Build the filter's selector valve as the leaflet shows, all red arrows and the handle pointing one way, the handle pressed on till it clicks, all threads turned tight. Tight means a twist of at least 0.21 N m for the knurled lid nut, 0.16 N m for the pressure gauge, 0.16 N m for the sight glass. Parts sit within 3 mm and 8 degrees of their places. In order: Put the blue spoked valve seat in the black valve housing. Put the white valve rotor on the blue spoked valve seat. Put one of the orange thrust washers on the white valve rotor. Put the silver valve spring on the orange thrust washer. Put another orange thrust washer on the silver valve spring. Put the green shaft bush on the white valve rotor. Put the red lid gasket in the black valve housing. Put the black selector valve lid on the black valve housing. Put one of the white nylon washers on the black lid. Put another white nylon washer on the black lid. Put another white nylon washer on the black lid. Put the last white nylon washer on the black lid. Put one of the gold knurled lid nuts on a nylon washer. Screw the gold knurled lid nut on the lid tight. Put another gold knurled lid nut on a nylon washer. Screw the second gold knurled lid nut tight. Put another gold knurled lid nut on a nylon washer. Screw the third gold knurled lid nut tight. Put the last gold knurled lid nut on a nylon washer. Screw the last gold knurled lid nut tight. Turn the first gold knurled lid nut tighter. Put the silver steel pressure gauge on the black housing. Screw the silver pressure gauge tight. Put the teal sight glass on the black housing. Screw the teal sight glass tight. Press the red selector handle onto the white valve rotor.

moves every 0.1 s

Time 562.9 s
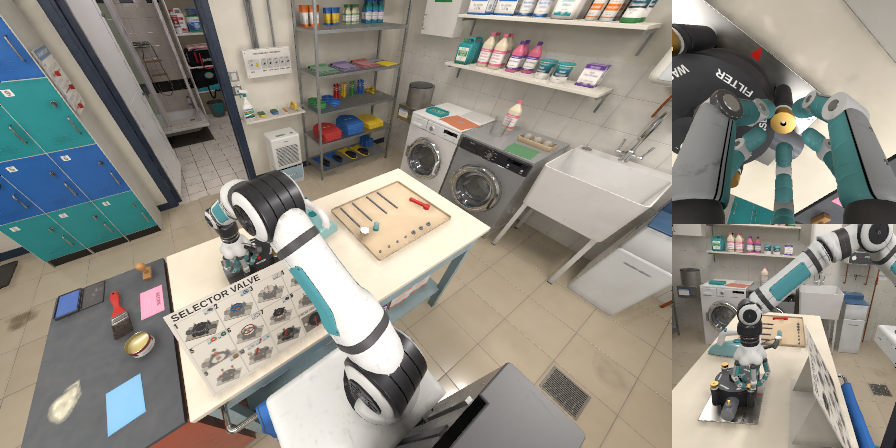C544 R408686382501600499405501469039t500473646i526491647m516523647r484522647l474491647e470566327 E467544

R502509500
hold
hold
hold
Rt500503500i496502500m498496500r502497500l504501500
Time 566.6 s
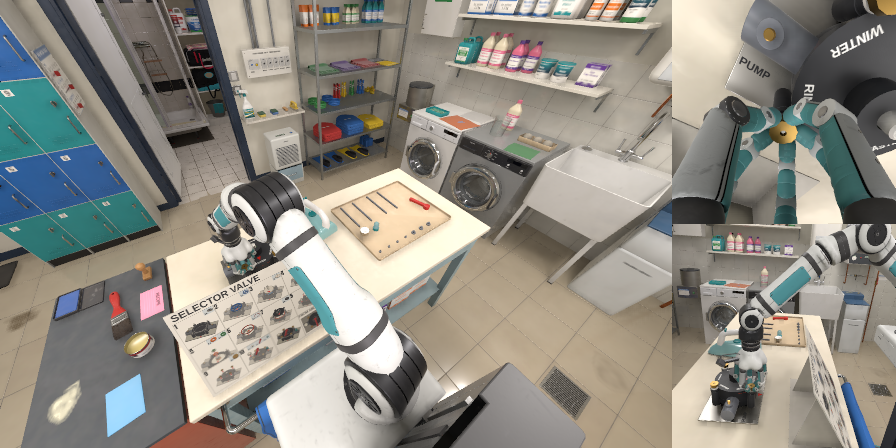C545 R408691382500600501599500515020t500482644i515492645m512513645r492517645l482496645e469567327 E467544

R500498499500527500500
Ri481521483r503471483l529497482
hold
hold
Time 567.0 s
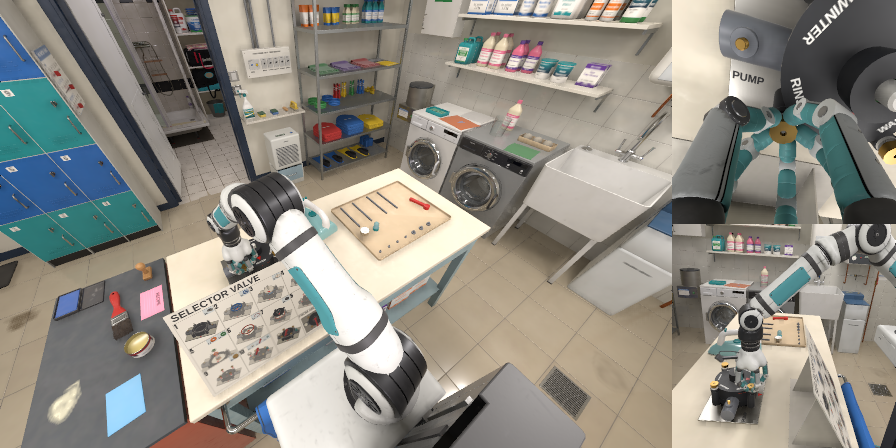C545 R408691382501600501600500492020t500482644i515492645m511513645r493517645l482496646e469567327 E467544

Rt500508496i489511493m489491493r502484493l515501493
Rt500501500i499500500m500499500r501500500l500501500
Rt500499500i501500500m500501500r500501500
Rr499500500l500499500
Rt500499499i501501499m499500499r498499499l500498499
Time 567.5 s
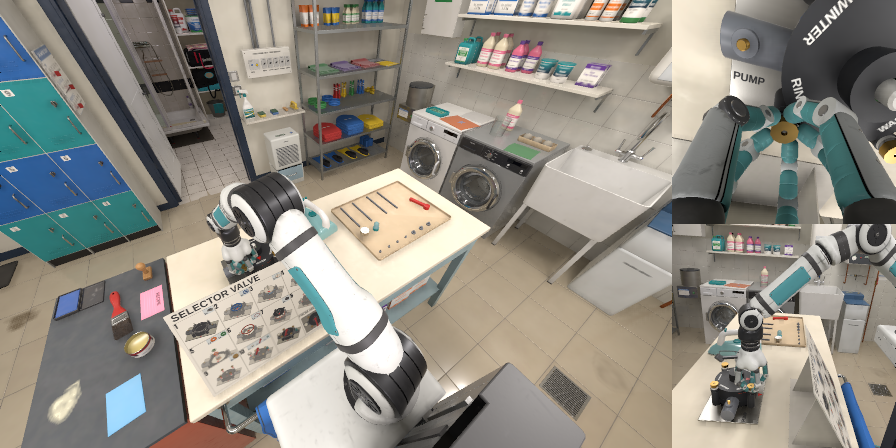C545 R408690382500600501600500491024t500481645i517491646m514515646r493520646l480497646e469567327 E467544

Rt500499499m499500499r498499499l499498499
Rt500496500i504499499m501503499r496501499l496498499
R501498499i504499500m501503499r496501500l496498500
Rt500498500m501503499r496501499
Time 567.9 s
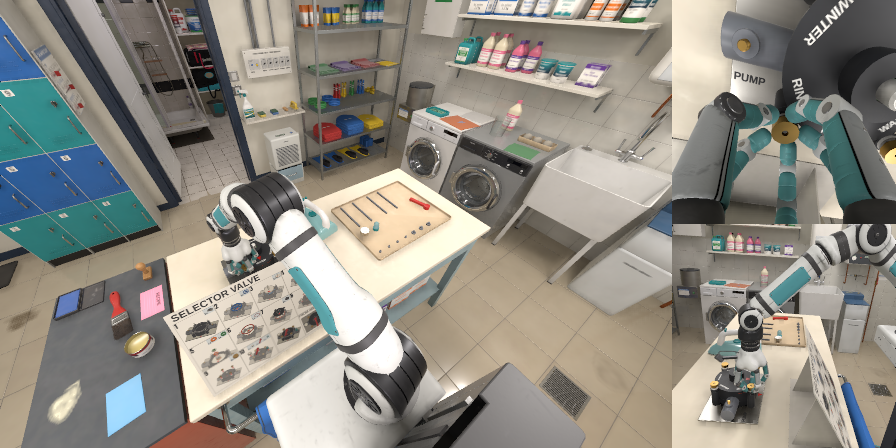C545 R408690382500600501600500491028t500478644i519491645m514516646r491521645l478495645e469567327 E467544

Rr499501500
Rt500499501i503500501m501502501r499501501l498499501
Rt500497502i504501501m501503501r497501502l498498501
Rt500496502i504501501
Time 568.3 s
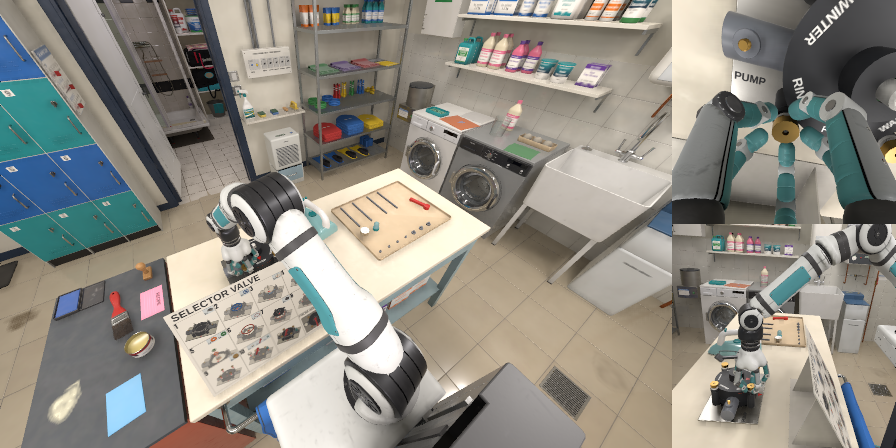C544 R408690382500600501600500491034t500475646i523490646m516520646r487522646l475493646e469567327 E467544

Ri503501501m501503501r497500501
hold
R502494500r498500500
R502484500t500499500
R502477500500496501500i501500500
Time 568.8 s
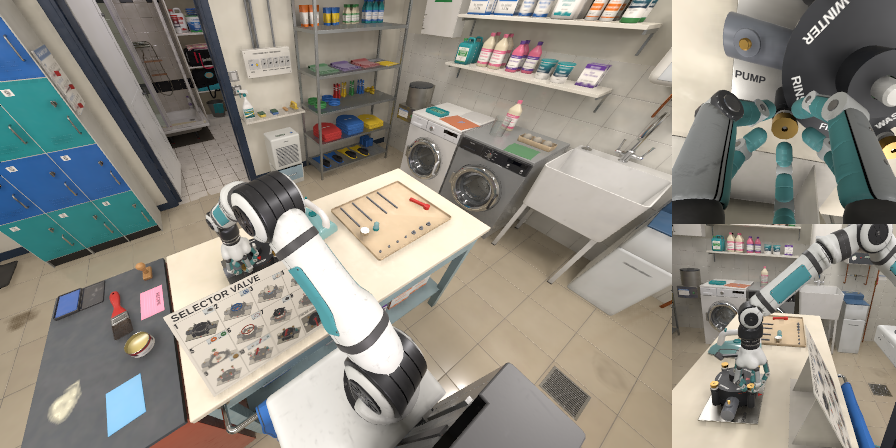C545 R408687382500600501600500491038t500473646i525491647m516522646r484522646l475492646e470565326 E467544

R504475501500489501500
R507479503500484500500
R509484505500482500500
R510489506500481500500
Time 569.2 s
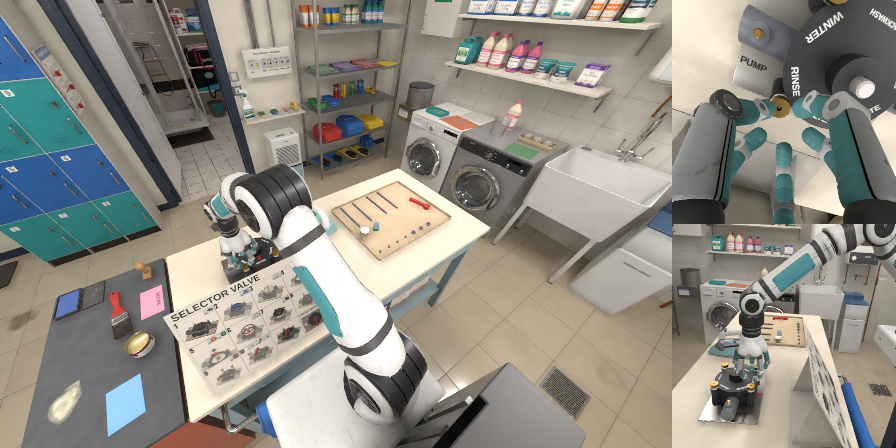C544 R410679384499600501599500512039t500473646i526491647m516522646r484522646l475492646e473561324 E467544

R511492507500481500500
R512495507500481500500
R513497507500481500500
R513498508500481500500
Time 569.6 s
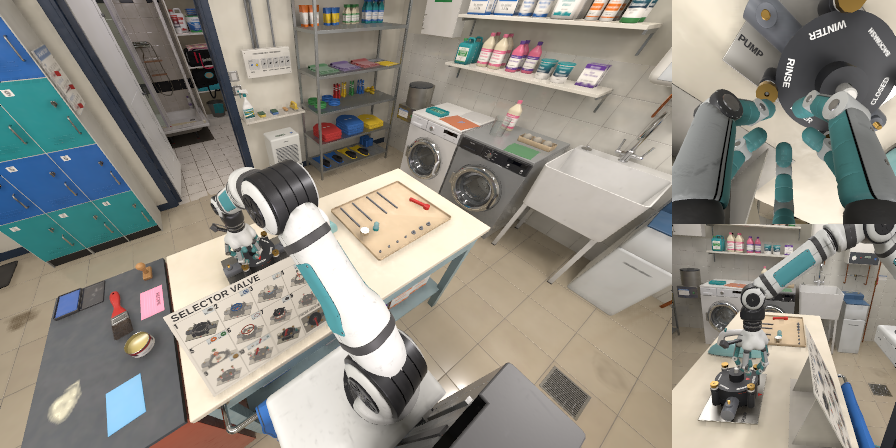C544 R414677387499600501592500540039t500473646i526491647m516522646r484522646l475492646e476560325 E467544

R513499508500481500500
R513499507500481500500
R513499507500482500500
R513499508500482500500
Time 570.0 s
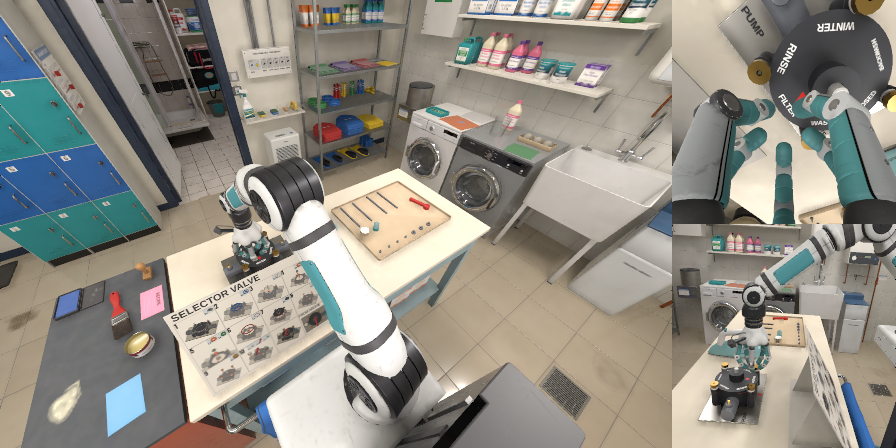C545 R419677390499600500579500561039t500473646i526491647m516522646r484522646l475492646e478559326 E467544

R513499508500481500500
R513499508500481500500
R513499508500481500500
R513499507501481500500
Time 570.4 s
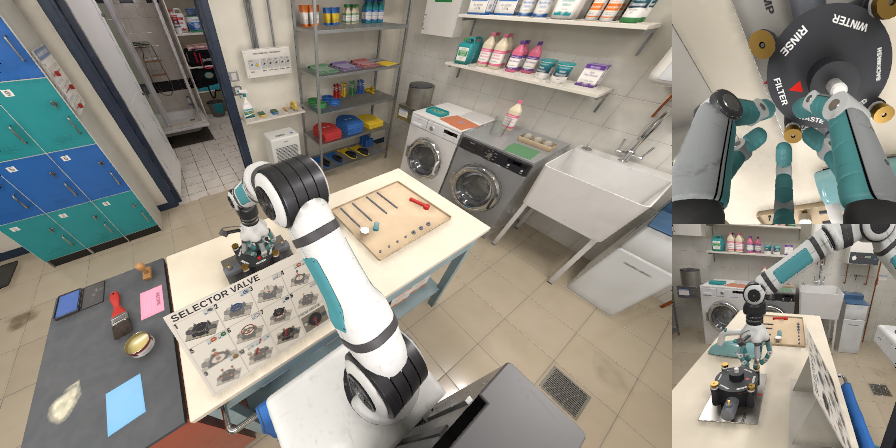C545 R424677394499600500556501583039t500473646i526491647m516522646r484522646l475492646e480559328 E467544

R513499507501482500500
R513499508500482500500
R513500508500481500500
R513503508500481500500
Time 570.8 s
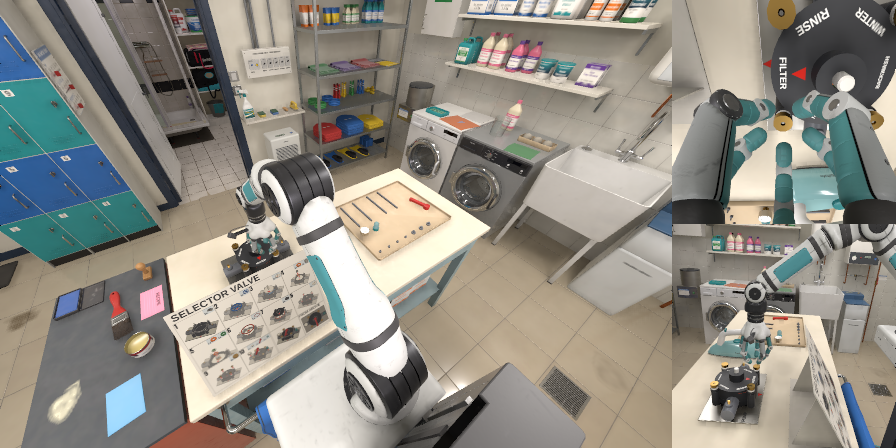C545 R429677397499600500531500595039t500473646i526491647m516522646r484522646l475492646e483559329 E467544

R514505508500481500500
R512510507500485500500
R509516504500491500500
R505515502500495500500
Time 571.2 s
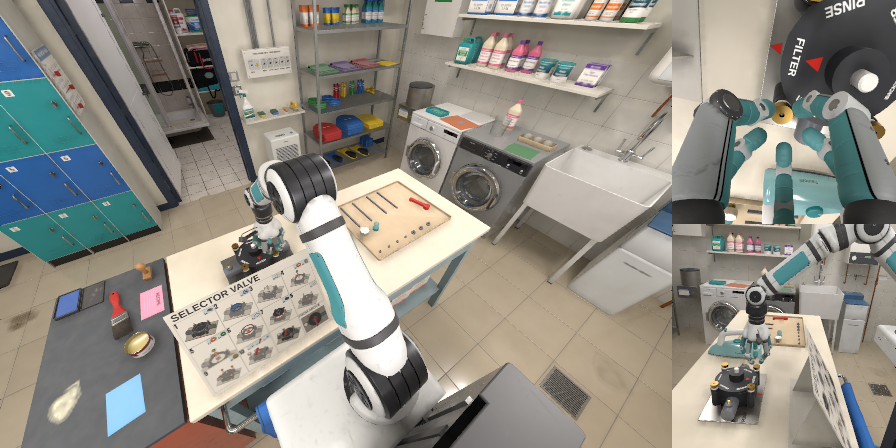C545 R433681400499600500510500599039t500473646i526491647m516522646r484522646l475492646e483561332 E467544

hold
hold
hold
hold
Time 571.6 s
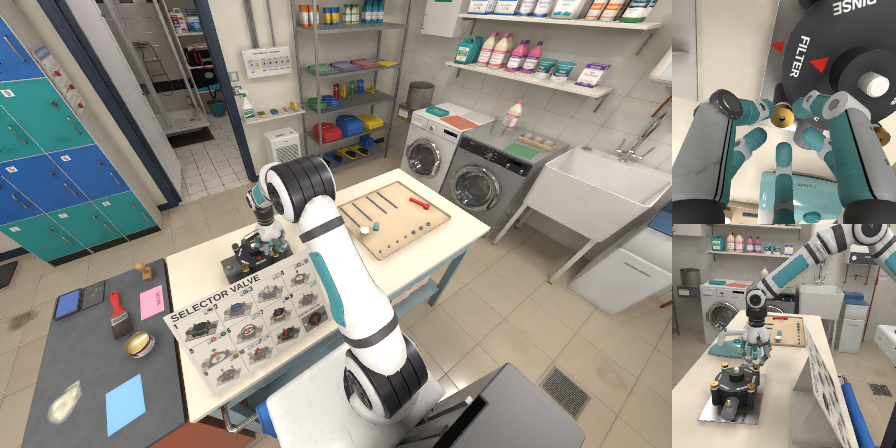C545 R434683400499600500507500600039t500473646i526491647m516522646r484522646l475492646e483561333 E467544

R502504499
R502510498
R502514498
R501514499
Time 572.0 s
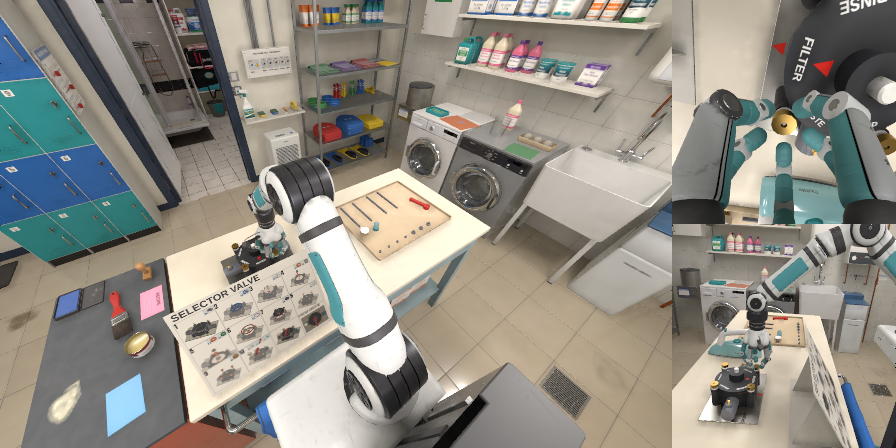C545 R434687400499600500507500600039t500473646i526491647m516522646r484522646l475492646e482563334 E467544

R501509499
hold
hold
Rt500501500i499501500m499499500r501499500l501500500
R502499500500501500500t500504500i496502500m497496500r503496500l505501500
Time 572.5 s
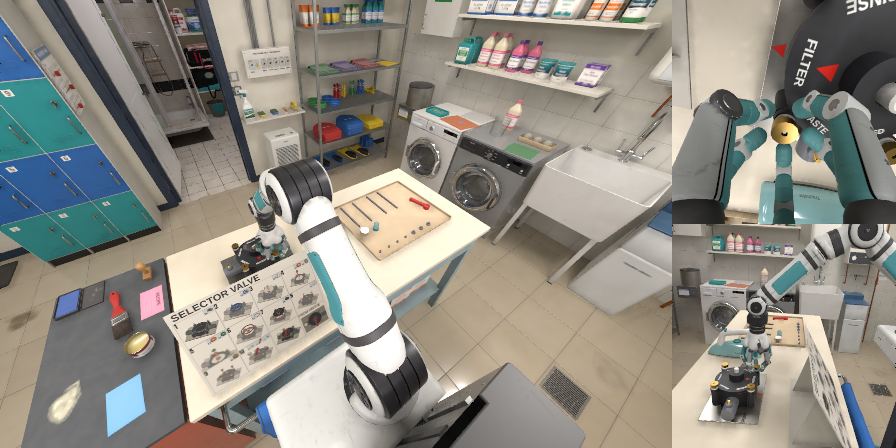C545 R434690400499600500507500600039t500473646i526491647m516522646r484522646l475492646e482564335 E467544

hold
R501499500500501500500t500504500i495502500m497496500r503496500
R501499500500501500500t500504500i495501500m497496500r503496500l505502500
R501499500500502500500t500504500i495501500m497497500
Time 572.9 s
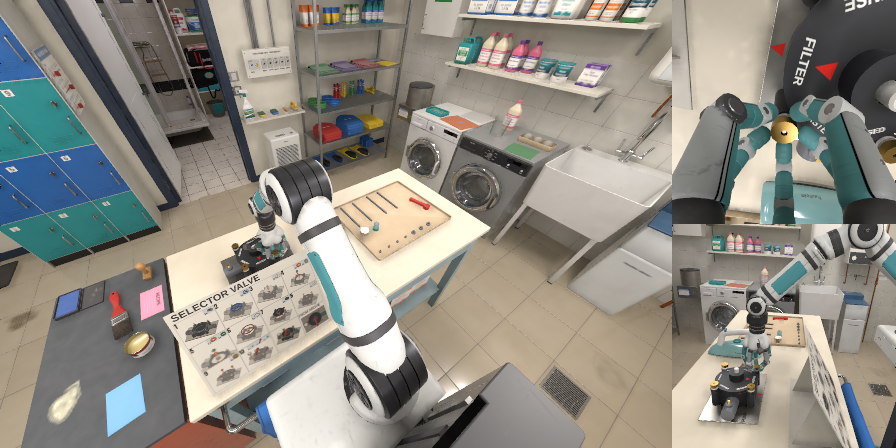C545 R434690400499600500509500600030t500477646i522493647m514518647r487518647l479493647e481564335 E467544

R501499499500504500500t500501500i499500499m499499499r501499499l501500499
R501499499500509500500t500504497i492503495m495493495r505493495l508503495
R501499499500520500500t500509494i485505491m489486490r510486490l516505490
R501499499500532500500t500515491i479507486m485480485r515479485l523508485
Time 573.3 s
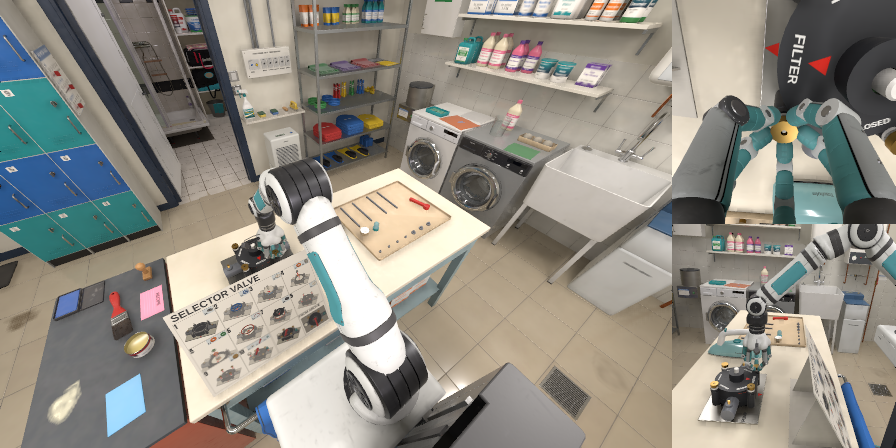C545 R434690400499600500525500597024t500481644i516494644m513515646r489518646l482495645e481564335 E467544

R501498499500538500500t500519488i473510480m479475478r518473478l530509478
R501498499500539501500t500519488i473513478m477476476r517470476l533507476
R501498499500539501500i474515479m476478477r512469477l533503477
R501498499500536500500i477518480m474481478r508468478l533498478
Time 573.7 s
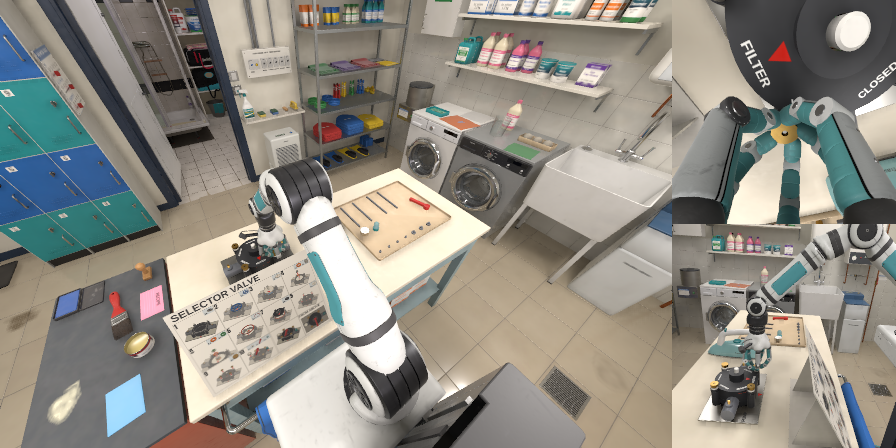C545 R434690400499600500572501569021t500483643i512488643m517509644r498520644l482502644e482564335 E467544

R500497499501523500500t500517489i478521480m472485479r503467479l532494479
R500497499501509500500i480523482m471488481r500466481l531489480
Rt500516490i482524482m471489481r499466481l531488480
Rt501516490i482525482m470489481r498465480l531486480
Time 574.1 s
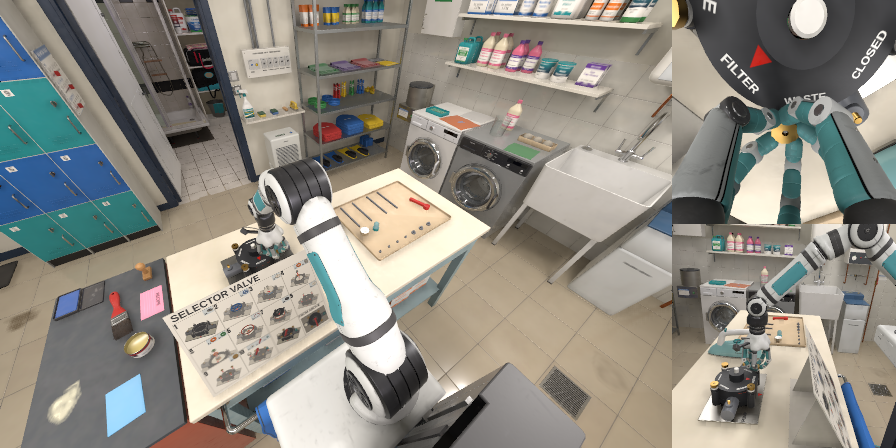C545 R434690400500600501585500553021t500483644i512488643m517508644r498520644l483502644e481564334 E467544

Rt501513493i484519486m477489486r500472485l526492485
Rt500505498i494505497m493496497r502491496l509499496
Rt500500499i500499500m501499500r503501500l501502500
Rt500500499m501500500r502501500l500501500
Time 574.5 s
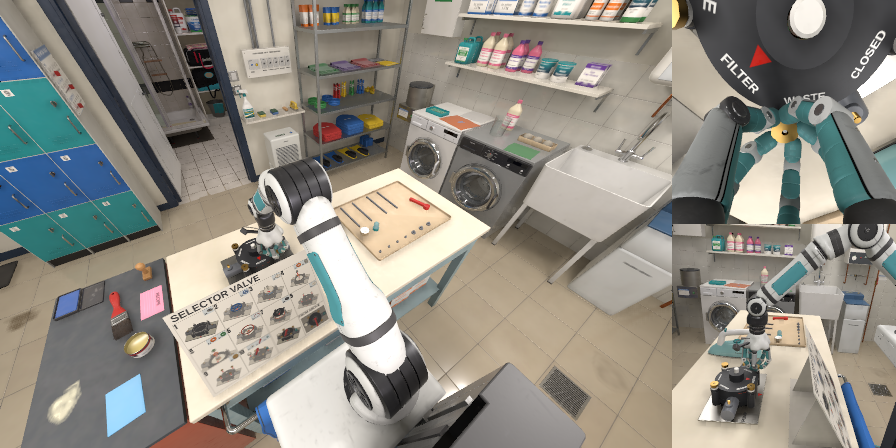C545 R434690400500600501585500553023t500482644i513487644m518509645r498521645l481502645e481564334 E467544

Rt500499499i500500499m500500499r500500499l500500499
Rt500499500i501500499m500500499r499499499l500499499
R501499500t500497500i503500499m501502499r498501499l498498499
Ri504499500m501503499r497501499l497497500
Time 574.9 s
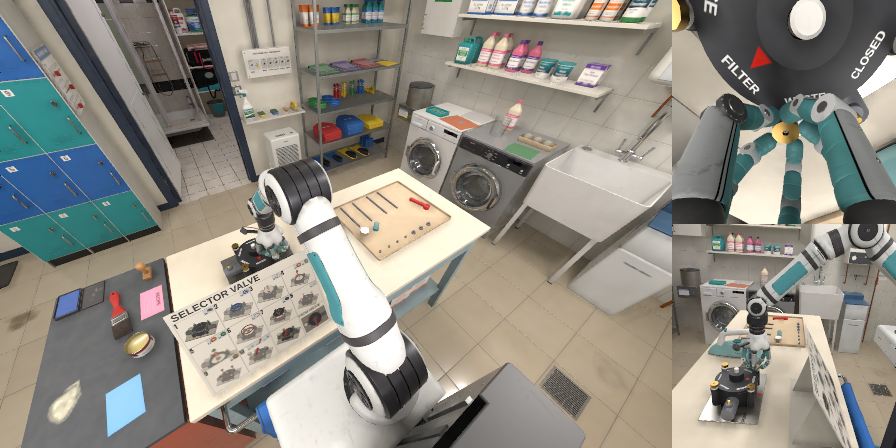C545 R434690400500600501585500553028t500480644i515487643m520511644r497523645l479502644e481564334 E467544

Rt500499500r497501499l497497500
Rm501501500l498499500
Ri501500500r500501500
Rt500497501i504502501m499505501r495500501l498497501
Rt500495502i506504502m497507502r492499502l497494502
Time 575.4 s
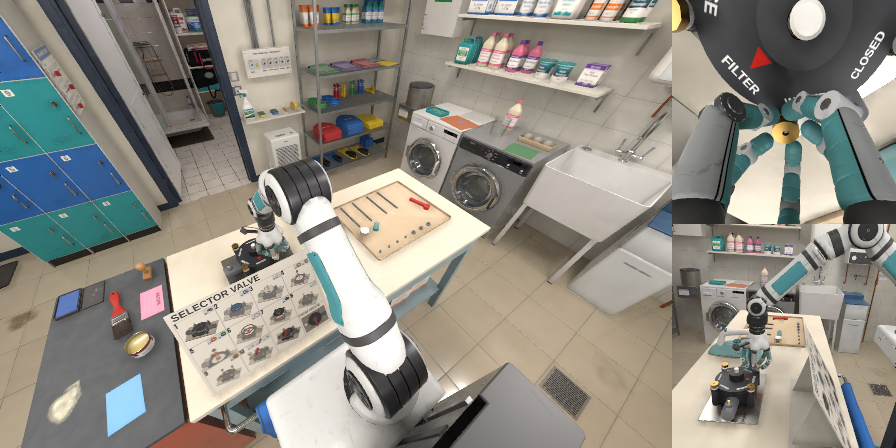C545 R434690400500600501585500553031t500479644i518486644m520513644r495524644l477500644e481564335 E467544

Rt500495502i507504502m497508502r491499502l497493502
Rt500496502i505503502m497506502r493499502
R502497499t500496501i505501501m500505501r495501501l497496501
R502488500t500493501i507500501m502506501r495504501l494496501
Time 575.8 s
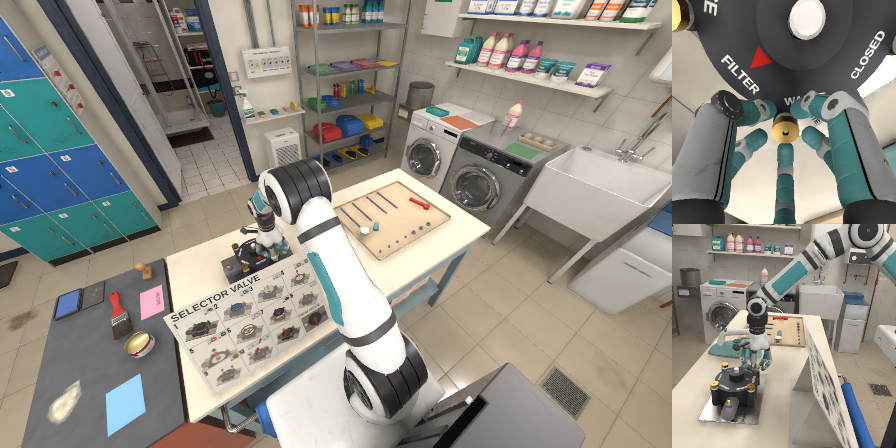C545 R434690400500600501585500553038t500473646i525491646m517521647r485523646l474493646e481564334 E467544

R505479500t500491500i509498500m505508500r494507500l492496500
R519477502500495500500t500493500i507498500l493497500
R533481503500490500500
R537487504499485500500m501502500r498501500
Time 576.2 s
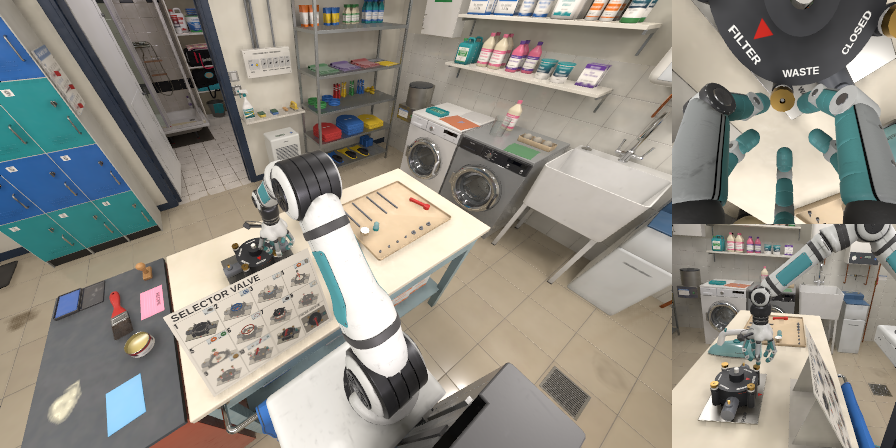C544 R441682401499600501581500559054t500465646i533489646m521528647r480529646l467489646e487558332 E467544

R534493504499482500500
R529497503500481500500
R526498502500481500500
R525498502500481500500
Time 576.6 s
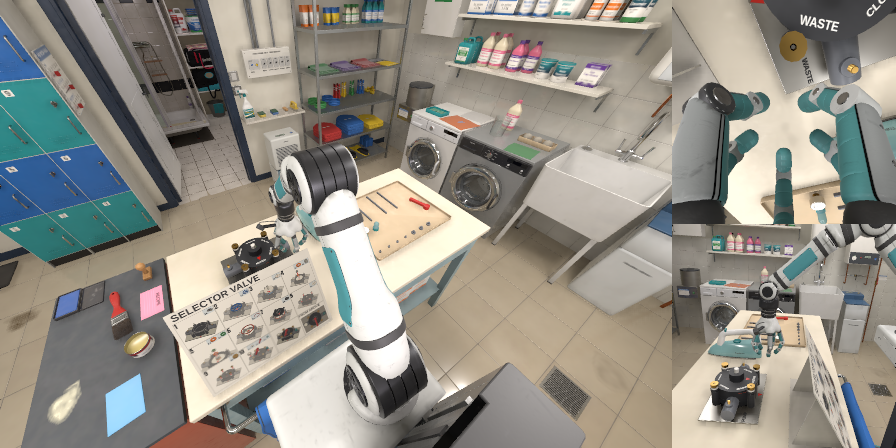C545 R453680402499600500562500579055t500464646i534489646m521529647r479529646l466489646e493555331 E467544

R526499503500481500500
R526499503500481499500
R525499503500481499500
R525499503500481500500
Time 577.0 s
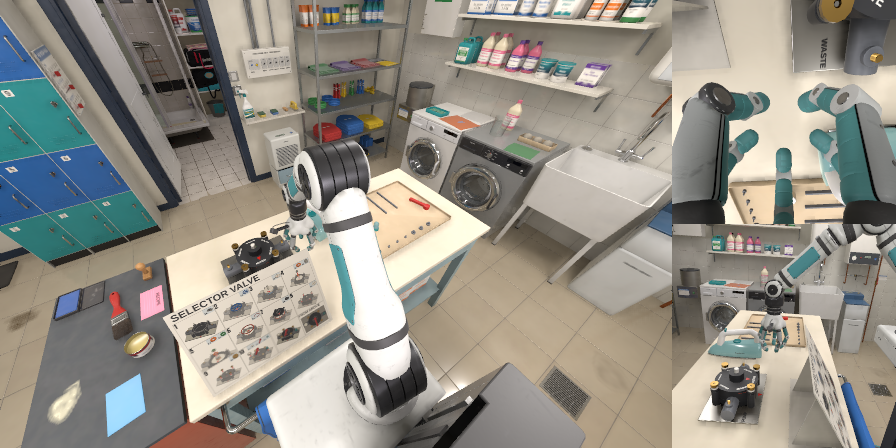C545 R463680404499600500540500592055t500464646i534489646m521529647r479529646l466489646e497553331 E467544

R525500504500481500500
R525500505500480500500
R524499506500480500500
R524499506500481500500
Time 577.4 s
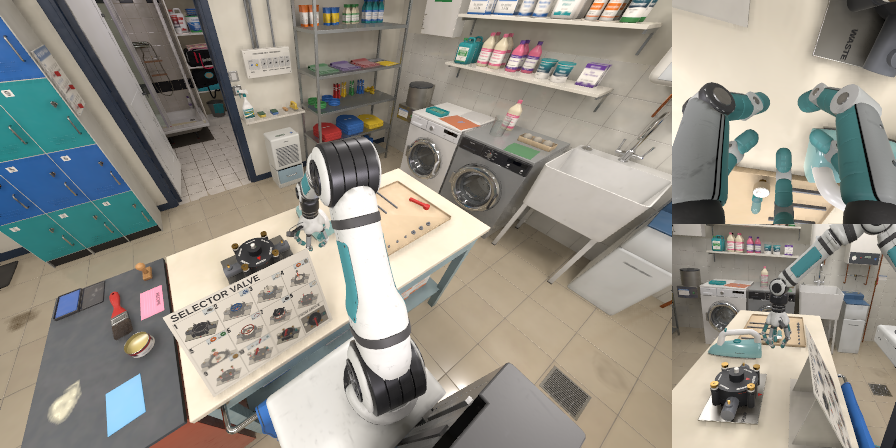C545 R474680406499600500508500600055t500464646i534489646m521529647r479529646l466489646e502553332 E467544

R524500507500481500500
R524500508500481500500
R523500509500481500500
R523501509501481499500
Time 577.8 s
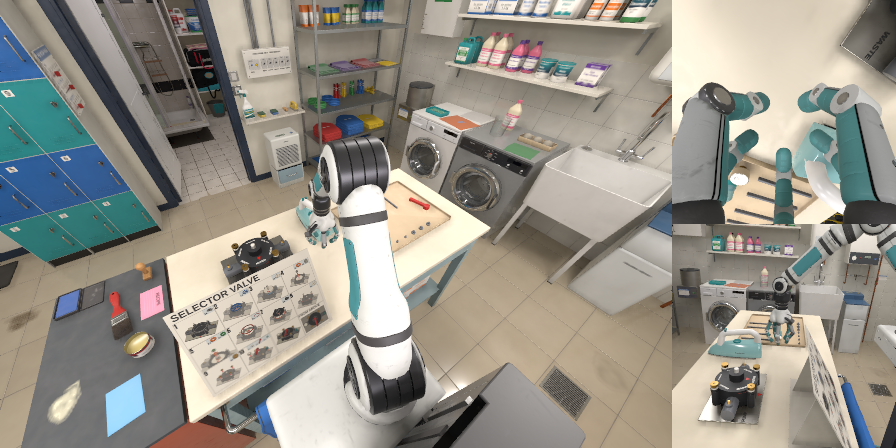C545 R484680410498600499479501598055t500464646i534489646m521529647r479529646l466489646e506553334 E467544

R522501510501481499500
R522501510500481500500
R522501511500481500500
R522501512500481500500
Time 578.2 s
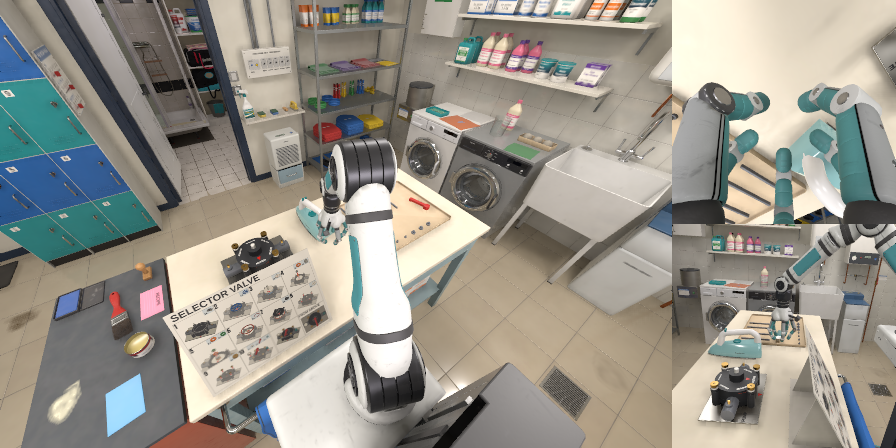C545 R493681415499600499452500588055t500464646i534489646m521529647r479529646l466489646e509555337 E467544

R521501512500481500500
R521501513500481500500
R521501513500481499500
R520501513501481499500
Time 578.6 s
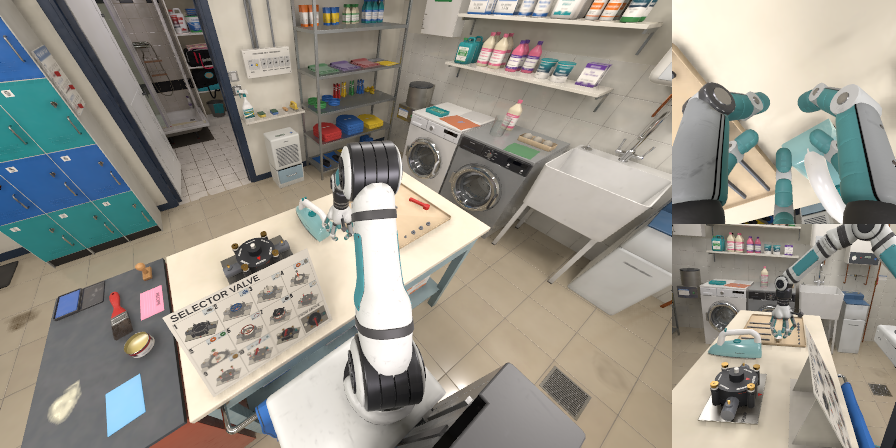C545 R502682421499600499429501571055t500464646i534489646m521529647r479529646l466489646e513558341 E467544

R519501514501481500500
R519501514500481500500
R519502515500481500500
R518501516500481500500
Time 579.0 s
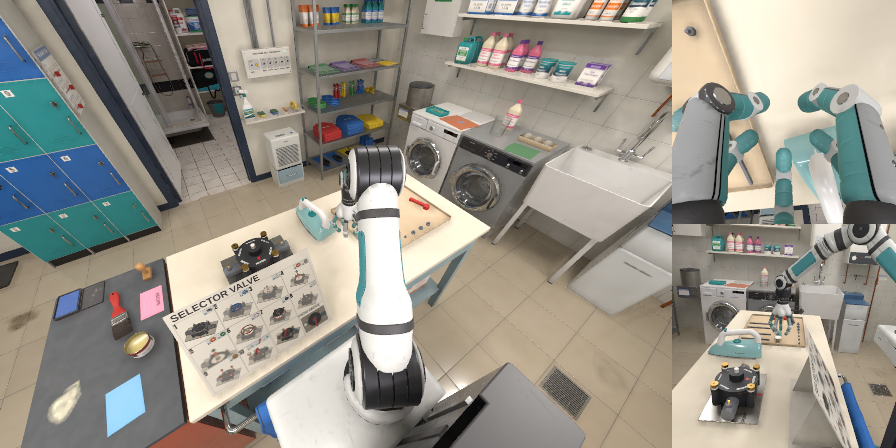C545 R510683428500600499412500548055t500464646i534489646m521529647r479529646l466489646e516562345 E467544

R518502515500481500500
R518502515501481500500
R519503514501481500500
R518503514500481500500
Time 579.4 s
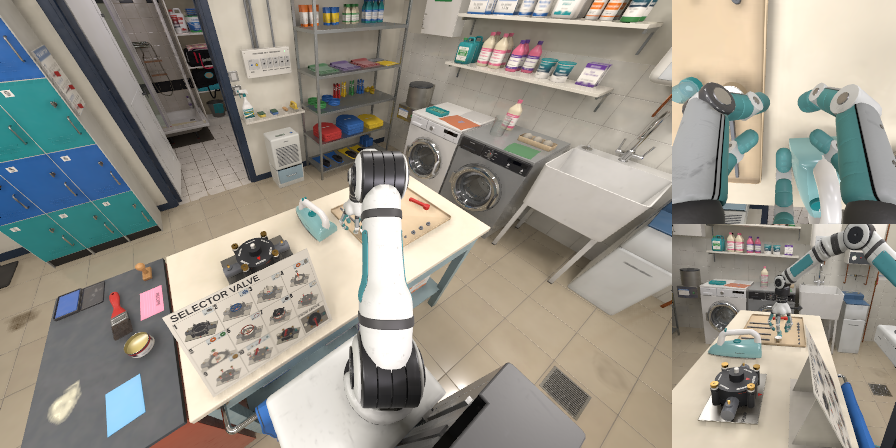C545 R517684434500600499403500524055t500464646i534489646m521529647r479529646l466489646e519567349 E467544

R518504515500481500500
R519507516501481500500
R519510516501481500500
R521517517500482499500
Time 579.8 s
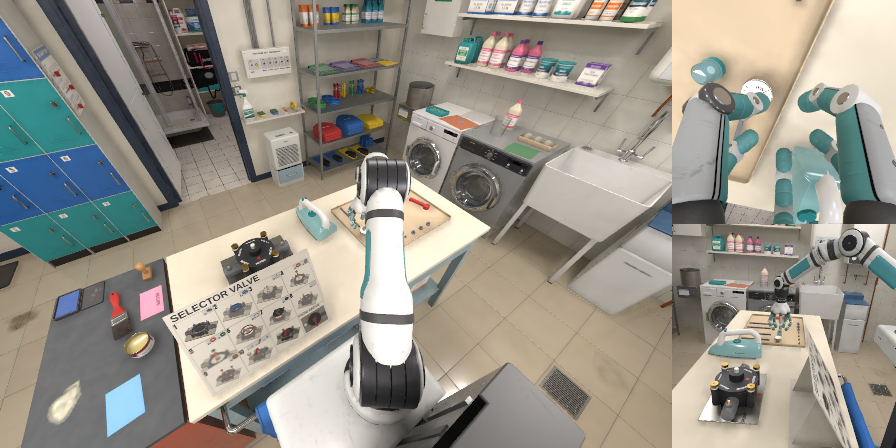C545 R526687442500600499400500492055t500464646i534489646m521529647r479529646l466489646e523574354 E467544

R521524518500485499500
R515527512501491500500
R507523504501496500500
R501512499
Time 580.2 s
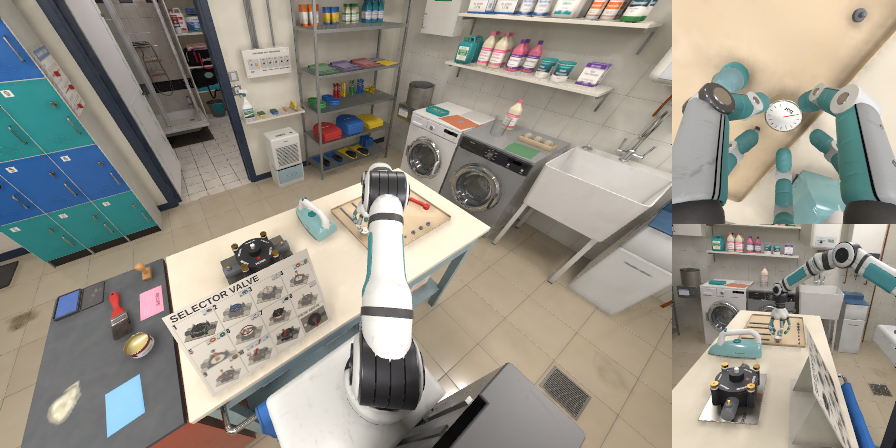C545 R532698447500600498403500477055t500464646i534489646m521529647r479529646l466489646e526584360 E467544

hold
R499498499
hold
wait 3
R499499498
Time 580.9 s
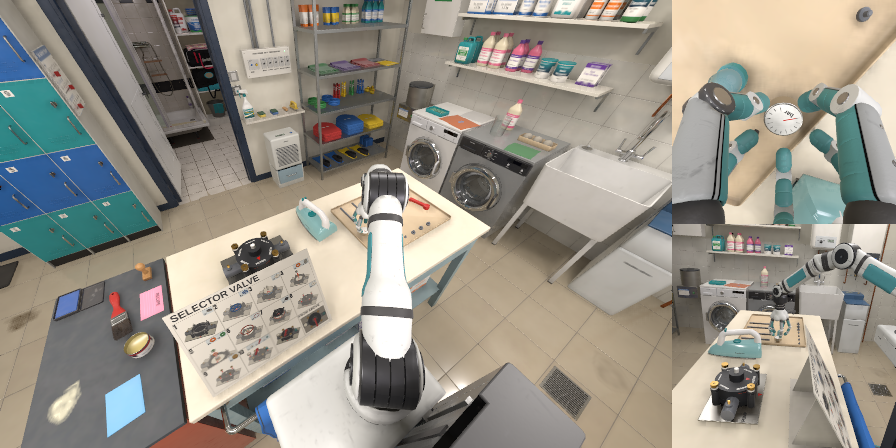C545 R532699447501600499403500477055t500464646i534489646m521529647r479529646l466489646e526585360 E467544

hold
R499498499
hold
hold
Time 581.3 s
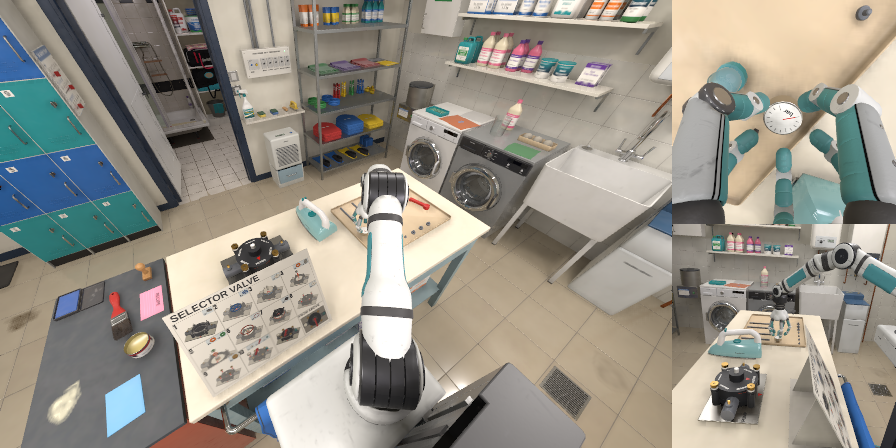C545 R532699447501600499403500477055t500464646i534489646m521529647r479529646l466489646e525585360 E467544

R498504499
R497510500
R497516500
R499517500
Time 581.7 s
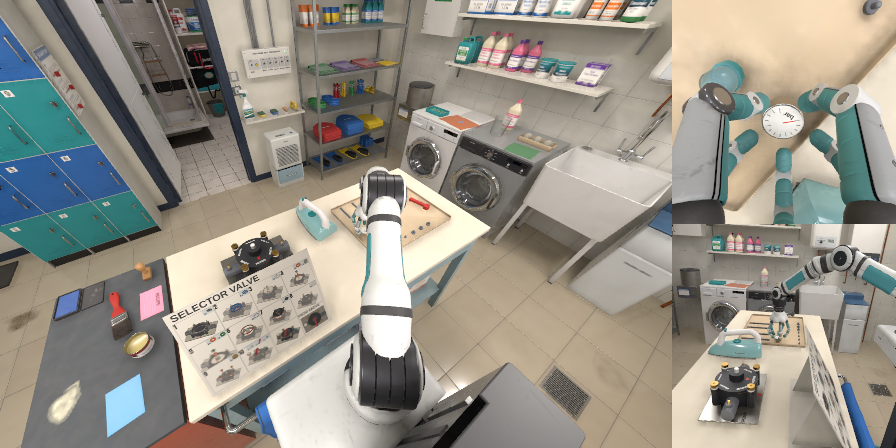C545 R531703448501600499403500477055t500464646i534489646m521529647r479529646l466489646e525588361 E467544

R500511499
hold
hold
hold
Rt500501500i499501500m499499500r501499500l501500500
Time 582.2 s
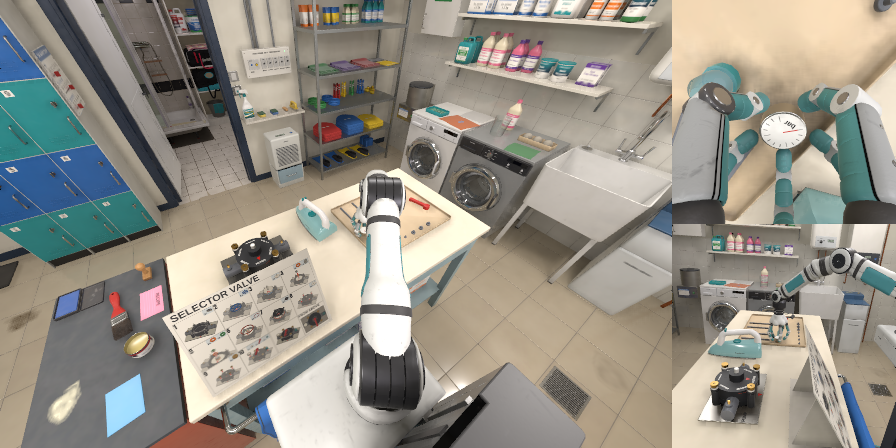C545 R531706448501600499403500477055t500464646i534489646m521529647r479529646l466489646e525589362 E467544

Rt500505500i496502500m497496500r503497500l504502500
hold
Rt500505500m497496500r503497500l504502500
Rt500504500i496501500m497496500r502497500l505501500
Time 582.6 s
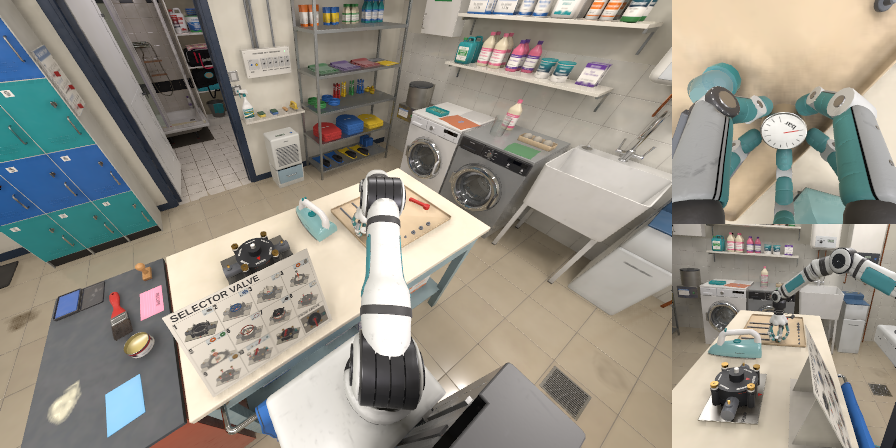C545 R531706448501600499403500477047t500469647i530490646m519525647r481526646l469490646e525589362 E467544

Rt500501500i499500500m499499500r501499500l502500500
Rt500506498i492502497m495493497r504493497l508502497
Rt500512494i484505492m489485491r510486492l516505492
Rt500517492i478507489m486481488r513481489l522507489
Rt500515492i480507490r512484490l520507489
Rt500515493i480506490r512483490l521507489
